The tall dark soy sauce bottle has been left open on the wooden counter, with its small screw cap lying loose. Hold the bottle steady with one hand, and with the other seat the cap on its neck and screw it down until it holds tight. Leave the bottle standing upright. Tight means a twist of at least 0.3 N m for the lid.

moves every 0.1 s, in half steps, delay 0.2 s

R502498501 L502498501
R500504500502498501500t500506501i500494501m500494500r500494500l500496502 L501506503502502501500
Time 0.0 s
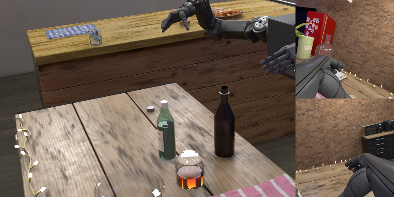C523 R523597671488557418401489507081t513490603i518589604m503590605r489590602l476588586e577624757 L581597540414547519534527590081t513510603i518411604m503411605r489410602l476412586e687621527

R494514499506496501500t500511501i500489501m500488500r500488500l500491504 L496518503503506502500
R485534494514490503500t500511501i500488501m500488500r500488500 L492542502510512503500
R474554490522484506500t500512500i500489500m500488500r500489500 L483570502517520507500
R460572485531478506500t500502500i500499500m500499500r500495500l500495502 L478596502523526508500
R453584482537474507500t500507500i500497500m500498500r500494500l501494502 L475616500528530511500e519612540
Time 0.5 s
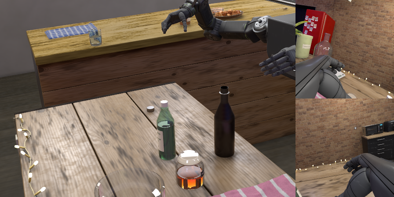C523 R522599670489559420401488505068t513499605i518579606m503580605r490580602l476580589e577625757 L580599540414546522536525590081t513510603i518411604m503411605r489410602l476412586e687624527

R447588479541472509500t500504500i500497500m500496500l501494502 L475626500530534512500e523598545
R446590479541472509500i500496500m500495500 L477630501530536512500e529572542
R446590479541472509500t500502500i500496500m500495500 L477632503530536512500e528538527
R447592477541472509500t500504500i500499500m500499500r500499500 L475630509530536512500e519490504
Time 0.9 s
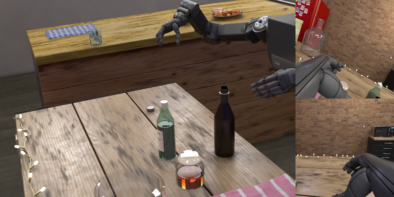C523 R514612668497573431402485489056t513506605i518574606m503575605r490572602l477574591e573629752 L575616541417537542550515586081t513510603i518411604m503411605r489410602l476412586e689641533

R448588478540472511500t500501500i500499500m500499500 L470618513528532511500e502444476
R452584480538474510500t500504500i500499500m500499500 L467600514526526510500e478470478
R453582481536476509500t500499500 L465578517521520507500
R455586482536476509500e471508454 L468548524517516507500
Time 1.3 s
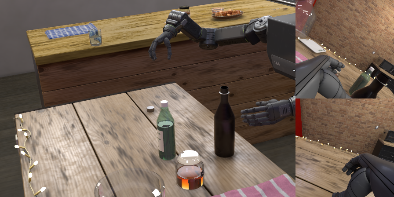C523 R505628665502586450406485469049t513509605i518571606m503571605r490571602l477573592e567633745 L571637544427522564567505574081t513510603i518411604m503410605r489410602l476412586e692643535

R458592481538474510500e472498459 L474522529510514506500
R460598482540472511500 L485506522
R465598485541472509500
R471596486538474510500 L500498504
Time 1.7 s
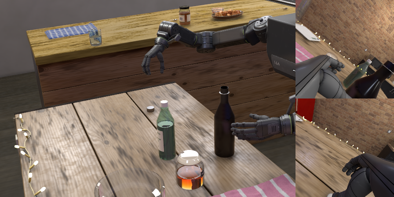C523 R498643662504595469412489453048t513509605i518570606m503570605r490571602l477573592e563634737 L566647547433511573574500568081t513510603i518411604m503410605r489410602l476412586e687650537

R481590489535476508500
R489570491528482507500
R495548497519488506500
R500524500
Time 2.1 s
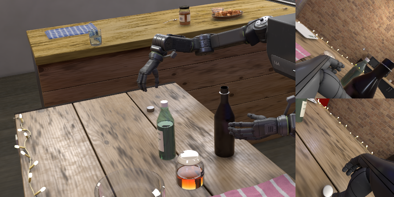C523 R492659660502600491421496438049t513509605i518570606m503570605r490571602l477573592e559636730 L564647548434511574575500566081t513510603i518411604m503410605r489410602l476412586e685652537

hold
hold
R502500501500500500500
hold
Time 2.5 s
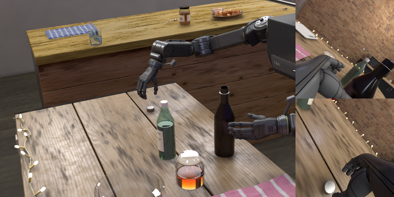C523 R491665659500600500425500434049t513509605i518570606m503570605r490571602l477573592e559637728 L564647548434511574575500566081t513510603i518411604m503410605r489410602l476412586e685652537

hold
hold
R503498502 L503498502
R503496502 L505496503
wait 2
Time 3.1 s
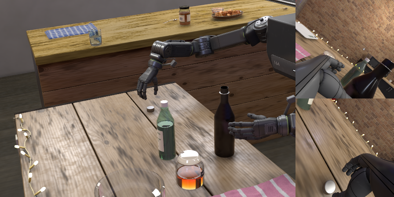C523 R491665659500600500425500434049t513509605i518570606m503570605r490571602l477573592e559638728 L565647548434511574575500566081t513510603i518411604m503410605r489410602l476412586e685652537

R503498502
hold
hold
L494506510
L483512522
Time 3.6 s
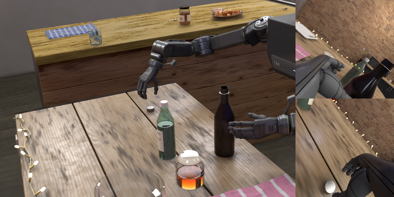C523 R491665660500600500425500434049t513509605i518570606m503570605r490571602l477573592e559637728 L565647548434511574575500566081t513510603i518411604m503410605r489410602l476412586e686651537

L462522543e459504491
L446526559e441536506
L442522566e434564527
L447514562e435578542
